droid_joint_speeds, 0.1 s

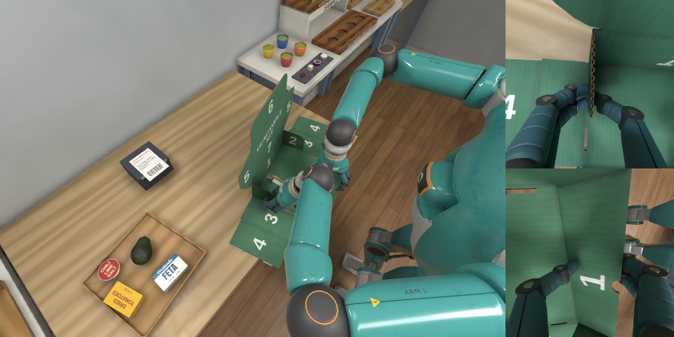R joints 96 38 -79 107 -92 84 88, 382 -17 843, -10 -1 -99, -99 -2 10, 40, tips 0 -25 143, 12 32 145, -12 32 145. L joints 93 58 -84 117 -127 72 1, 521 132 854, 47 -1 -88, 3 -100 3, 0, tips 0 7 145, 12 -7 145, -12 -7 146. Torso joints 443. Base. Camera 402 473 1564, 26 -49 -83, -89 -46 -1

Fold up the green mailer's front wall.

[-0.03, -0.06, 0.08, -0.36, 0.36, 0.12, -0.36, 0.82, 0.000, -0.029, 0.005, 0.000, 0.020, 0.008, 0.000, 0.020, 0.008, 0.00, 0.00, 0.00, 0.00, 0.00, 0.00, 0.00, 1.00, 0.000, 0.000, 0.000, 0.000, 0.000, 0.000, 0.000, 0.000, 0.000, 0.000, 0.000, 0.000, 0.00]
